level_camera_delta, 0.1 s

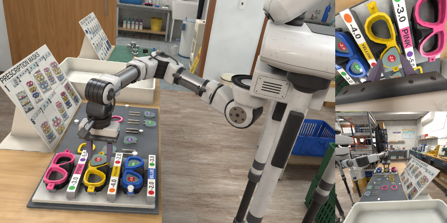R -153 547 701, 0 100 0, -100 0 6, 48. Base. Camera 619, 5 46 89, 99 -11 0

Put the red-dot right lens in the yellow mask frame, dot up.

R500502499500501500510 B500500500
